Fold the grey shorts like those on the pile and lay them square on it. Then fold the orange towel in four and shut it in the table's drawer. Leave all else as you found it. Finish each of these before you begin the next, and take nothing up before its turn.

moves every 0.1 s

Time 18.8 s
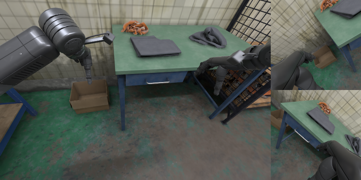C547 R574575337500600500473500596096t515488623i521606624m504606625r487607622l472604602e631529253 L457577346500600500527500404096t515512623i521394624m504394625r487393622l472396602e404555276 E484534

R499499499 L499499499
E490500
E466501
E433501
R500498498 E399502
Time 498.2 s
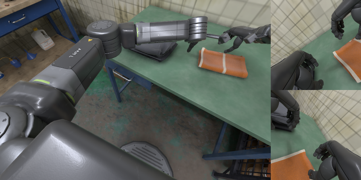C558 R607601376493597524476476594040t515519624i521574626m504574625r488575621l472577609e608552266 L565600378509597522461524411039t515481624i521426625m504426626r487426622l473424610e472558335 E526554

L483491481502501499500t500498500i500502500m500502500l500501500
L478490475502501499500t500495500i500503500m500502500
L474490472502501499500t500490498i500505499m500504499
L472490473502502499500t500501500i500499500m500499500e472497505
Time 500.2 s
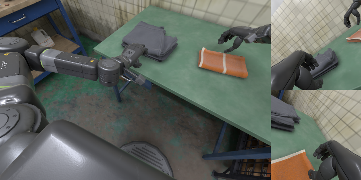C558 R607601376494597524476476594040t515519624i521574626m504574625r488575621l472577609e608553266 L503598353529582549458557429035t515478624i521427625m504428625r487427622l473425610e400561322 E526554

L464511505507501496500
L465512506507501496500
L465514505507501495500
L465515505508502495500
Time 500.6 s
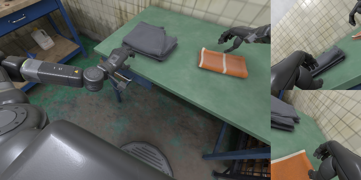C558 R607601376494597524476476594040t515519624i521574626m504574625r488575621l472577609e608553266 L487604356536574557462567436035t515478624i521427625m504428625r487427622l473425610e387559309 E526554

L467518503510502494500
L469522502511502494500
L474526499511502493500
L478529498511502493500
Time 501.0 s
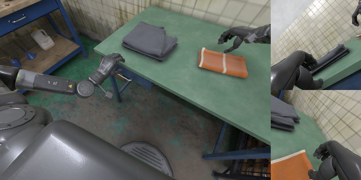C558 R607601376494597524476476594040t515519624i521574626m504574625r488575621l472577609e608553266 L475613358543562566466579448035t515478624i521427625m504428625r487427622l473425610e382559302 E526554

L483531497510502493500e509516508
L484533497509501494500
L486534498510501494500
L487535497510501494500
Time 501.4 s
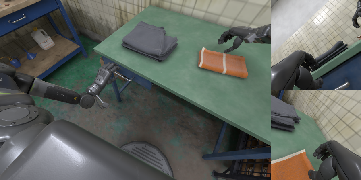C558 R607601376494597524476476594040t515519624i521574626m504574625r488575621l472577609e608553266 L469627357550548572473588460035t515478624i521427625m504428625r487427622l473425610e386566306 E526554

L489536497510502493500
L491535498511502492500
L494535498512501492500
L498531499511500493500
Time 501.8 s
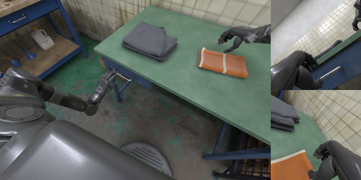C558 R607601376494597524476476594040t515519624i521574626m504574625r488575621l472577609e608553266 L465641357556530577482595476035t515478624i521427625m504428625r487427622l473425610e395582308 E526554

L501523500509500494500
L502513502507500495500e520521502
L501505501
hold
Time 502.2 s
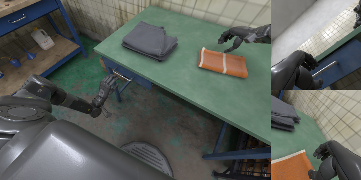C558 R607601376494597524476476594040t515519624i521574626m504574625r488575621l472577609e608553266 L466646357558521579488598483035t515478624i521427625m504428625r487427622l473425610e403592309 E526554

hold
L500499499
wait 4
L502498499
hold
hold
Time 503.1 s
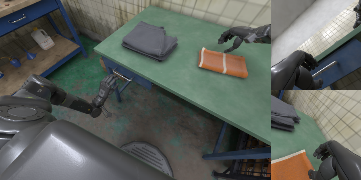C558 R607601376494597524476476594040t515519624i521574626m504574625r488575621l472577609e608553266 L466646357558521579488598483035t515478624i521427625m504428625r487427622l473425610e403592309 E526554

hold
L502498500
L504498502
L507497505
L509496507
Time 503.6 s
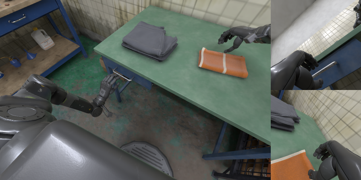C558 R607601376494597524476476594040t515519624i521574625m504574625r488575621l472577609e608553266 L468646359558521579488598483035t515478624i521427625m504428625r487427622l473425610e403592309 E526554

L510496509
L509497510
L509498510
L509498510
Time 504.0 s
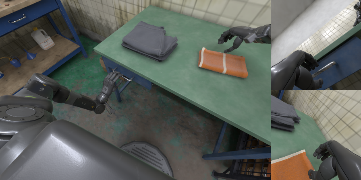C558 R607601376494597524476476594040t515519624i521574625m504574625r488575621l472577609e608553266 L471645363558521579488598483035t515478624i521427625m504428625r487427622l473425610e405592311 E526554

L508498510
L508499509
L507499507
L505499505
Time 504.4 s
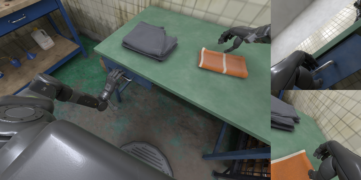C558 R607601376494597524476476594040t515519624i521574625m504574625r488575621l472577609e608553266 L475645367558521579488598483035t515478624i521427625m504428625r487427622l473425610e408593312 E526554

hold
hold
L500498499
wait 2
Lt500496500i500504500m500505500r500506500l500504500
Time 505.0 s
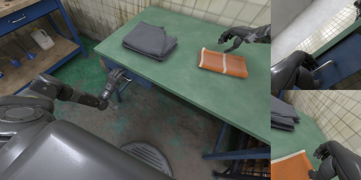C558 R607601376494597524476476594040t515519624i521574626m504574625r488575621l472577609e608553266 L475645368558521579488598483035t515478624i521427625m504428625r487427622l473425610e408593312 E526554

hold
Li500505500m500505500r500506500
Lt500497500i500505500m500505500r500506500l500504500
Lt500497500m500505500r500506500l500505500
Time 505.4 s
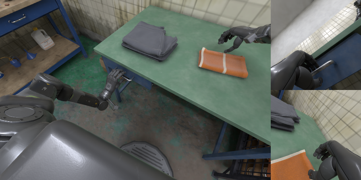C558 R607601376494597524476476594040t515519624i521574626m504574625r488575621l472577609e608553266 L475645368558521579488598483026t515474624i521433625m504434625r487434622l473429610e408593312 E526554

Li500505500m500505500r500506500
Lt500497500i500505500m500505500r500506499l500506500
Lt500497500i500505500m500505500r500506500l500506500
Lt500497500i500505500m500505500r500506500l500506500
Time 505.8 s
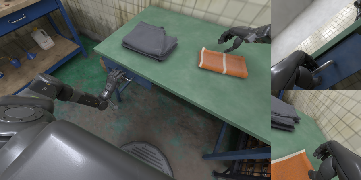C558 R607601376494597524476476594040t515519624i521574626m504574625r488575621l472577609e608553266 L475645368558521579488598483016t515471624i521439625m504440625r487442622l472436610e408593312 E526554

Lt500496500i500505500m500505500r500505500l500506500
Lt500496500i500505500m500505500r500506500l500506500
Lt499496500i500505500m500505500l500506500
Lt499496500i500505500m500505500l500506500
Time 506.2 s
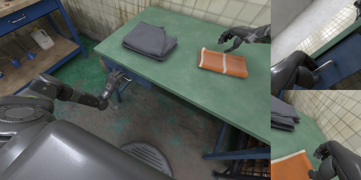C558 R607601376494597524476476594040t515519624i521574625m504574625r488575621l472577609e608553266 L475645368558521579488598483006t515467624i521444626m504446625r487448622l472443610e408593312 E526554

Lt500496500i500505500
Lt500496500l501501499
Lt500496501l501500499
Lt500497500
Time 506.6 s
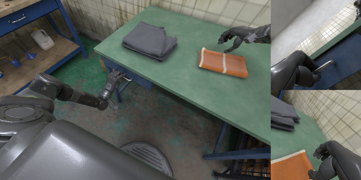C558 R607601376494597524476476594040t515519624i521574626m504574625r488575621l472577609e608553266 L475645368558521579488598483000t515463624i521449626m504450625r487449622l472445610e408593312 E526554

Lt501487495i499508497m500504498r500504500l500502499
L500499499t503473487i499516493m501508496
Lt505465480i498522489m501510494l501503499
hold
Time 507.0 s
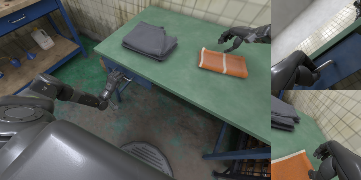C558 R607601376494597523476476594040t515519624i521574626m504574625r488575621l472577609e608553266 L475645368558521579488598483000t514459623i517450625m504454623r487453622l472445609e408593312 E526554

Li501522489m501507496
Lt505469483
Ll500504499
Lt503469483
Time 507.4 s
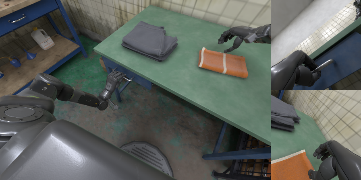C559 R607601376494597524476476594040t515519624i521574626m504574625r488575621l472577609e608552266 L475645368557521579488598483000t516458623i522450625m507455623r487453622l473444609e408593312 E526554

hold
hold
Ll501504499
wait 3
L499497496
L498497494
L497497493
L495497491l501505499
L494497489t502468483r501505497
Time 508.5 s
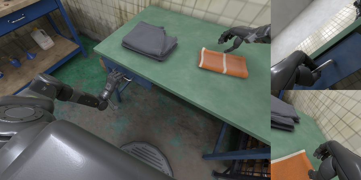C559 R607601376494597523476476594040t515519624i521574626m504574625r488575621l472577609e608552265 L475645367557521579487598483000t516459623i522450625m507455623r487453622l473445610e408593311 E526554

L493497488
L493497488l501506498
L493497488r501503498
L494497488
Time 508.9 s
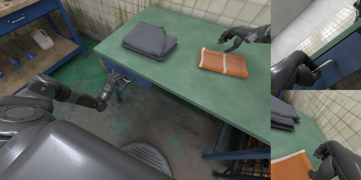C559 R607601376494597524476476594040t515519624i521574626m504574625r488575621l472577609e608552265 L473645365557521579487598483000t516459623i522451625m507456623r487454621l472446610e406592310 E526554

L494497488t502467482l502505498
L493497488
L493497488
L494497489
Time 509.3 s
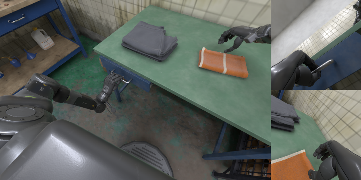C559 R607601376494597523476476594040t515519624i521574626m504574625r488575621l472577609e608552265 L472645363558521579487598483000t516459623i522451625m507456623r488455621l473446610e405592310 E526554

L495497490
hold
hold
hold
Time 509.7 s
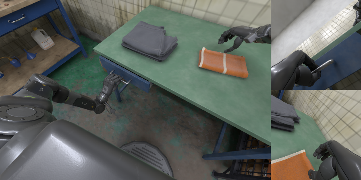C559 R607601376494597523476476594040t515519624i521574626m504574625r488575621l472577609e608552265 L471645362558521579487598483000t516459623i522451625m507456623r488455621l473446610e405592309 E526554

L495497491t501467482r501502499
L493497488
L491497485
L489497482r500502499e495497498
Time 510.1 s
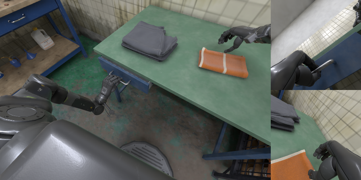C559 R607601376494597523476476594040t515519624i521574626m504574625r488575621l472577609e608552265 L469645360558521579487598483000t516459623i522451625m507456623r488454621l473446610e403592309 E526554

L488497481
L488497480
L488497481
L487497480
